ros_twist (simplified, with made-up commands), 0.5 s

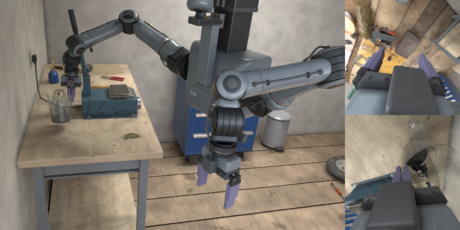R 429 -606 159, 8 3 -100, 89 -46 5, 7. L 423 435 297, 0 0 -100, 0 -100 0, 94. Base. Camera 954 905 837, -56 -71 -43, -81 58 8

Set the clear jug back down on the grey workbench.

right_twist: {linear: {x: 0.141, y: -0.084, z: -0.046}, angular: {x: -0.08, y: 0.02, z: 0.16}}
right_gripper: {position: 0.000}
left_twist: {linear: {x: 0.000, y: 0.000, z: 0.000}, angular: {x: 0.00, y: 0.00, z: 0.00}}
left_gripper: {position: 0.094}
cmd_vel: {linear: {x: 0.000, y: 0.000}, angular: {z: 0.000}}
